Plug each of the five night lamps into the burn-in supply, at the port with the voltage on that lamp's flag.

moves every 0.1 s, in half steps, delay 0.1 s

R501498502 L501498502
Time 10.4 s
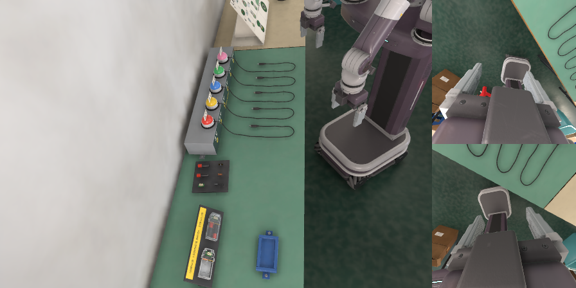C552 R562727543501600500453500588094e591609562 L570719425500600500453500588094e614621459

B502502501
B509507503
B518514505
R499500494 B526522507
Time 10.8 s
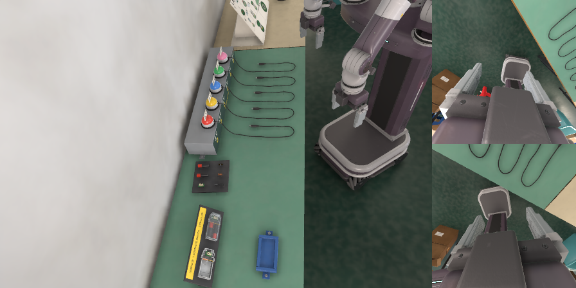C552 R561727541501600500452500588094e590609560 L570719423500600499452501588094e613621457

B533528509
B540533511
B545537513
B547539514
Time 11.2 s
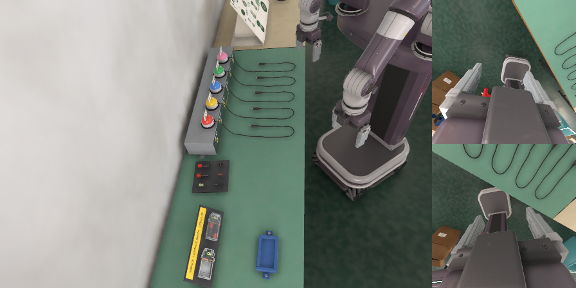C552 R553727518501600500450500586094e582609541 L565719400500600499450500586094e608621439

B549541514
B550542514
B548540514
B545538513
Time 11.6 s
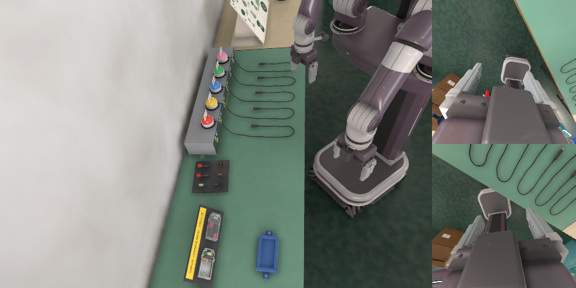C552 R544727487501600501446500584094e572609512 L561719370500600500446500584094e602621412

B541534512
B535529510
B529524508
B521517506
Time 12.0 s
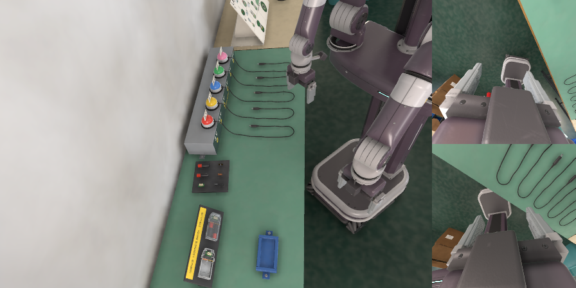C552 R537727462501600501443500582094e565609487 L559720346500600500443500582094e599621388

B512510504
hold
hold
hold
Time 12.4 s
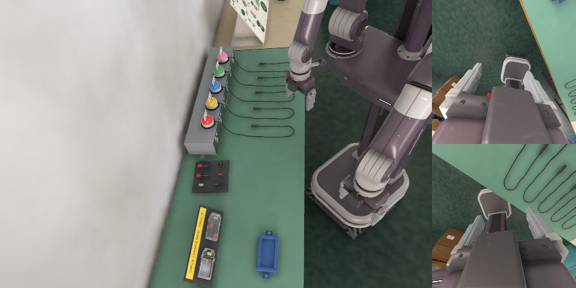C552 R536727456501600501442500582094e562609479 L558719340500600500442500582094e598620380

hold
hold
hold
hold
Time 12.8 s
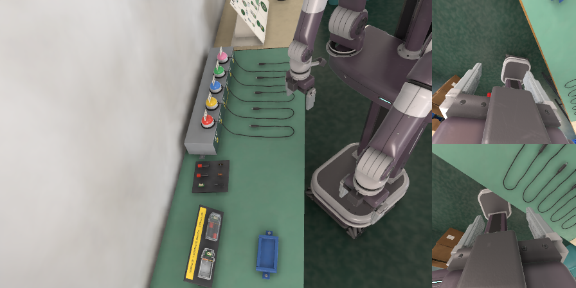C552 R536727457501600501442500582094e562609479 L558719340500600500442500582094e597621380

hold
hold
hold
R500500500 L500500500
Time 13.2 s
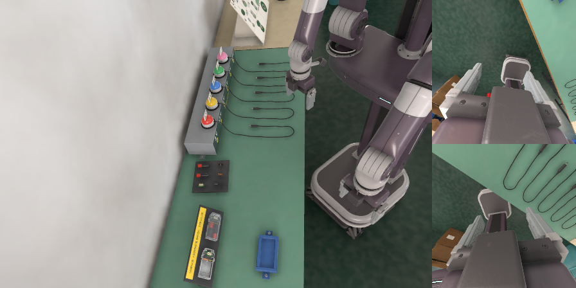C552 R536727457501600501442500582094e562609479 L558719340500600500442500582094e597621380

R501508502e500510500 L501508502e500510500
R501522502e500524500 L501520502e500524500
R501534502e500536500 L501532502e500536500
R501544502e496542497 L501544502e499544498
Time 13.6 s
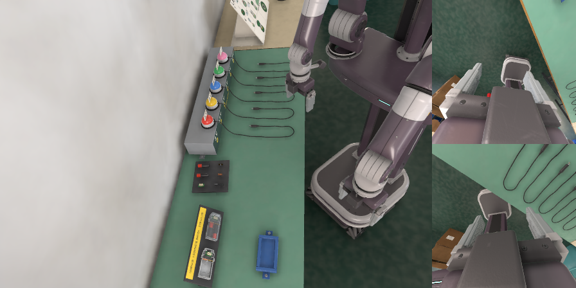C552 R536731456501600501442500582094e562612479 L558723340500600500442500582094e597623380

R503552501e492548493 L503552501e495548496
R503548501e495546496 L503546501e498544496
R501538502e500540500 L501538502e500540500
R501536502e501538502 L501536502e500540500
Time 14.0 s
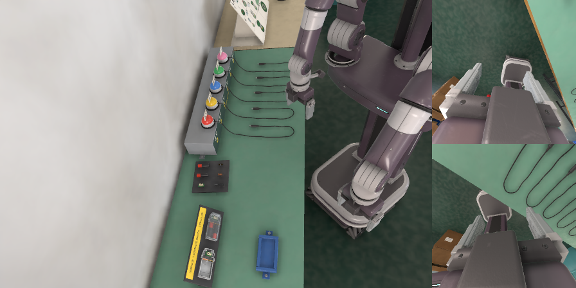C552 R536742456501600501442500582094e561622478 L558734340500600500442500582094e597633379

R501538502e500540500 L501536502e500542500
R501540502e500542500 L501540502e500542500
R501540502e500542500 L501540502e500542500
R501540502e500542500 L501540502e500542500
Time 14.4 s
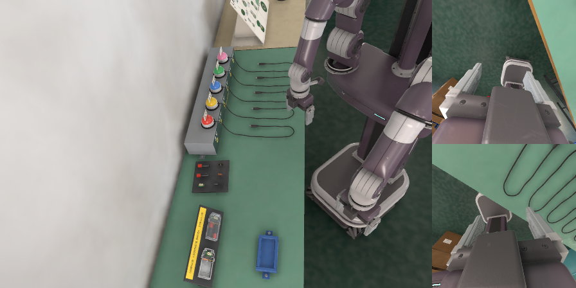C552 R536751456501600501442500582094e561631478 L558743340500600500442500582094e597642379

R503540501e500542500 L501538502e500542500
R501536502e504540503 L501536502e501540502
R501526502e508534507 L501526502e504536503
R501512502e506520506 L503512501e504520503
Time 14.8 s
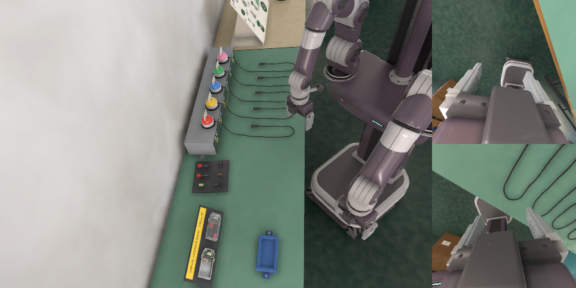C552 R536759456501600501442500582094e561640478 L558752340500600500442500582094e597651380

hold
hold
hold
hold
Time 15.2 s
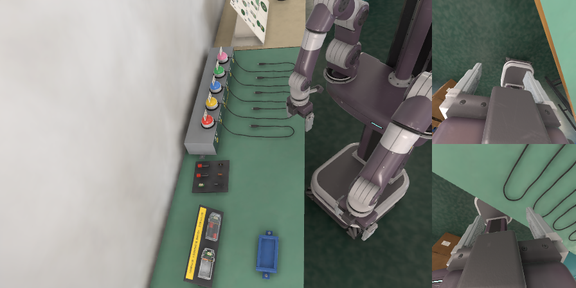C552 R536760457501600501442500582094e562642479 L558752340500600500442500582094e598654380

R498500501500502500460
R489500506499506503460
R478500509499512503464
R460498514498522505500
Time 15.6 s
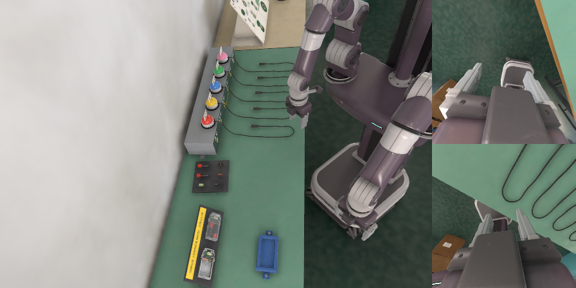C552 R534761457500600500445500584044e562642479 L558752340500600500442500582094e597654380

R444498518499530507500
R441500520499532507500
R439500521498532508500
R439500521498532510500 L501498502
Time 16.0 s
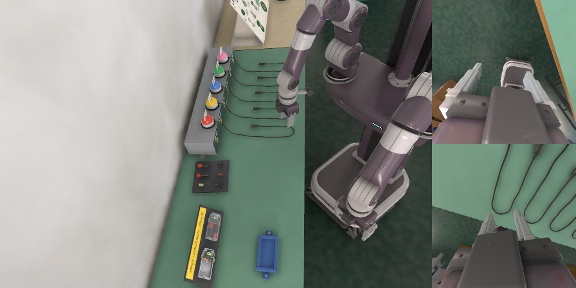C552 R524761460496600500462499593044e557644480 L558753340500600500442500582094e597654380

R437502522500532509500
R439504521500532509500
R440504523498534510500
R440504523498534510500
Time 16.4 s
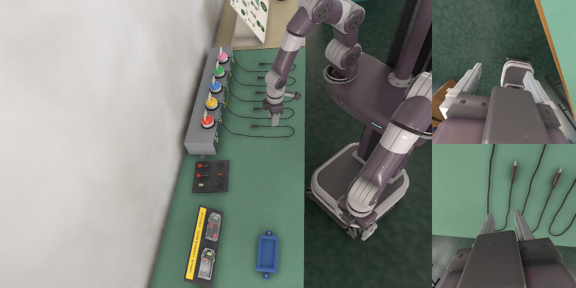C552 R508762465490599501489498599044e551646481 L558752340500600500442500582094e597654380

R439506521498532510500
R441512520499528507500
R447516519499524507500
R460518514
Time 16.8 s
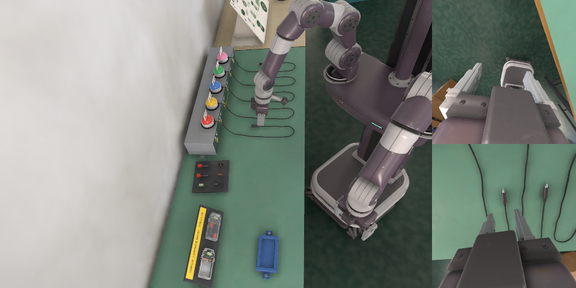C552 R495764469485599502512500599044e544650482 L558752340500600500442500582094e597654380

R478518509499504503500
R493510504501502502500
R501502502
hold
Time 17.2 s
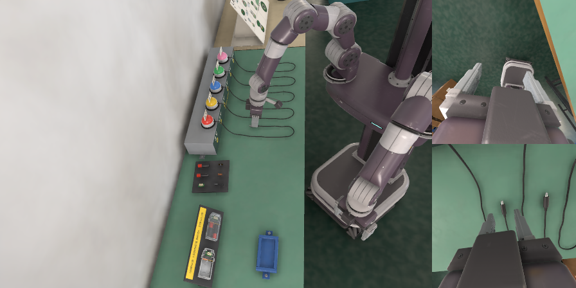C552 R491767471483599503516500599044e539653482 L558752340500600500442500582094e598654380

hold
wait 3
R503496501
hold
hold
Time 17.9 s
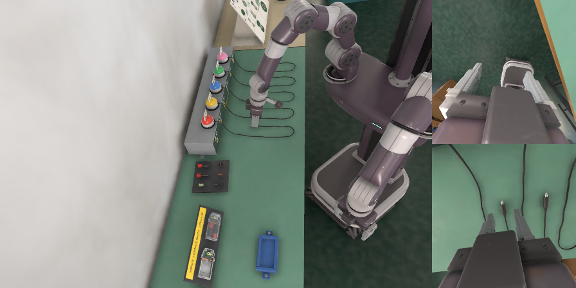C552 R491767471483599503516500599044e539653482 L558752340500600500442500582094e597654380

hold
R502522499500500500480
R502542499
R500540500
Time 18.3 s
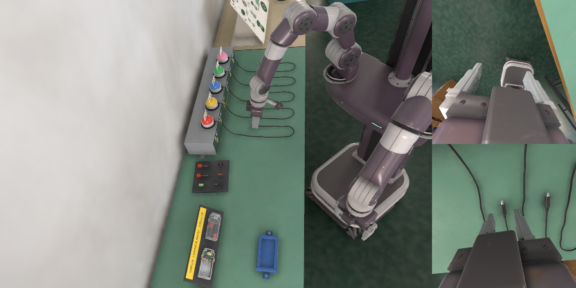C552 R491770470483599503516499599030e538655481 L558752340500600500442500582094e597654380

R500528500
R503516501
R503506501
R501502502498500501476
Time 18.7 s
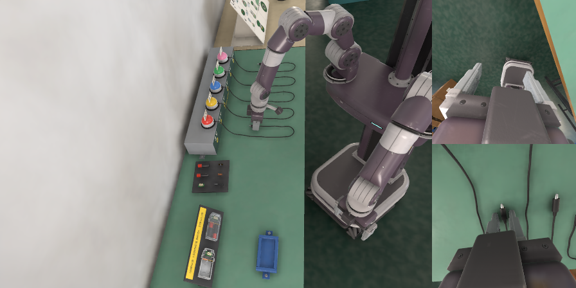C552 R491776470483599503516499599024e535659480 L558752340500600500442500582094e597654380

hold
hold
hold
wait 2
R501482506
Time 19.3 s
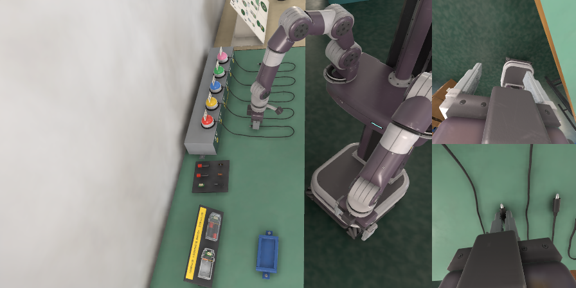C552 R491776470483598502516500599011e535659480 L558753340500600500442500582094e597654380

R499462514
R493448538
R486448564
R481464585
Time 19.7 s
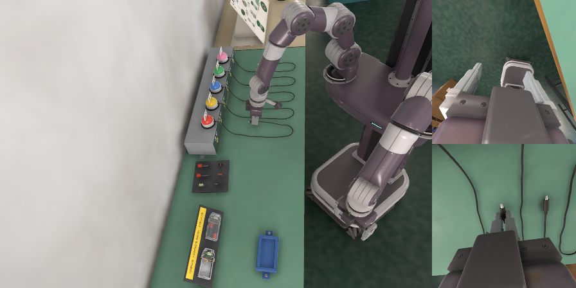C552 R490771472483598502516500599011e538654484 L558753340500600500442500582094e597654380

R475486595
R464502594
R450510585
R435514557
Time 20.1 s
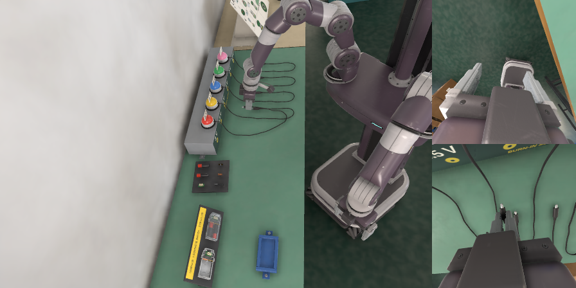C552 R483765493483599502516501599011e536653494 L558752340500600500442500582094e597654380

R425516529
R437510513
R456504507
R480498504
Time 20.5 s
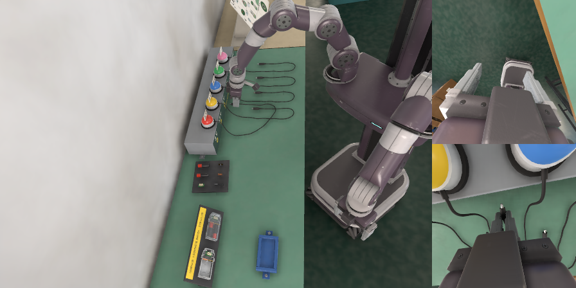C552 R469769501484599502516500599011e526660498 L558752340500600500442500582094e597654380

R496496502501500502500
hold
R502500499
hold
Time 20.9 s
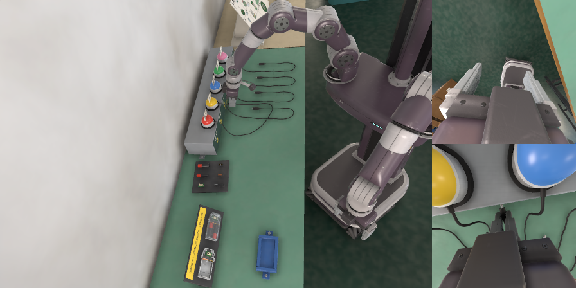C552 R466768502483598503516500599011e525662499 L558752340500600500442500582094e598654380

hold
hold
R498498501
R492500502
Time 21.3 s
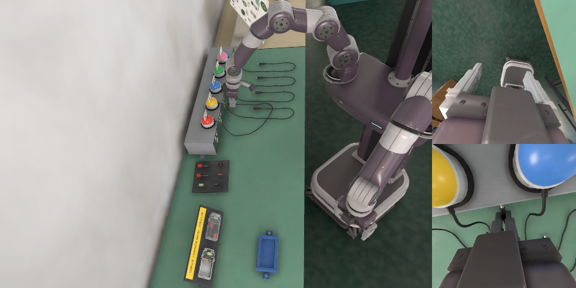C552 R466769502483598503516500599011e525662498 L558752340500600500442500582094e597654380

R489500501
R488498502
R485498501
R480498504
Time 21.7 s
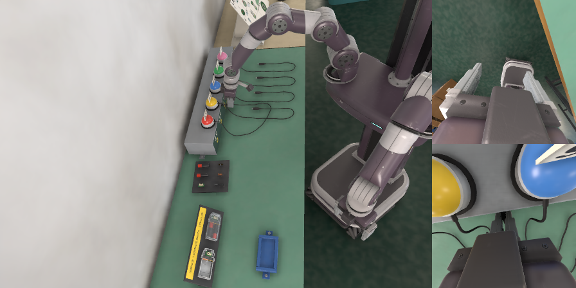C552 R464769502484599503516500599011e523663499 L558752340500600500442500582094e597654380

R472498506
R465498507
R477498503
R481498503
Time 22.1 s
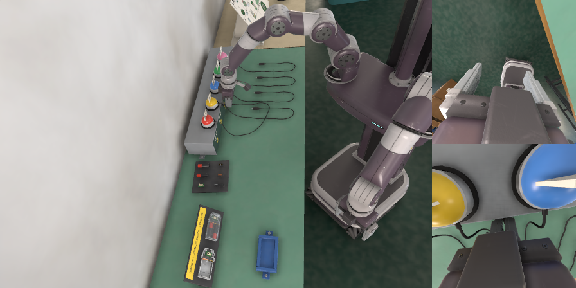C552 R462769502486599503516500599011e521665499 L559752340500600500442500582094e597654380

R492498502
R504498498
R506498499
hold
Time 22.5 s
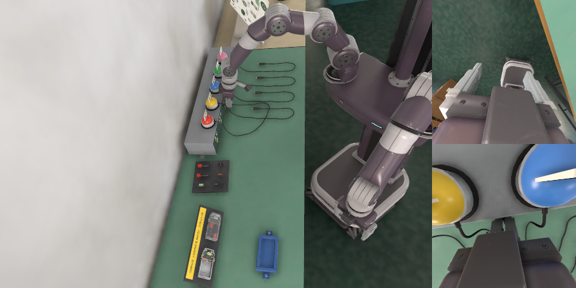C552 R462769502483599503517500599011e522664499 L558753340500600500442500582094e597654380

hold
R504498500500500500518
hold
hold
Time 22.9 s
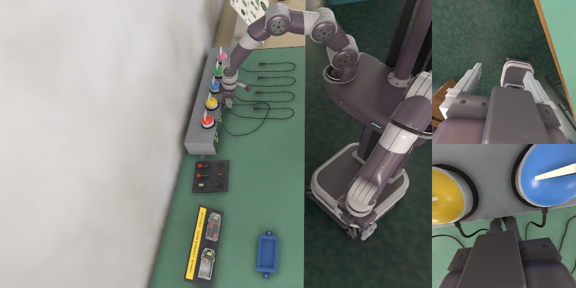C552 R462769502483599503516500599028e523664499 L558752340500600499442500582094e597654380

hold
R504496498
R511484499
R523470497500500500516
R548464493
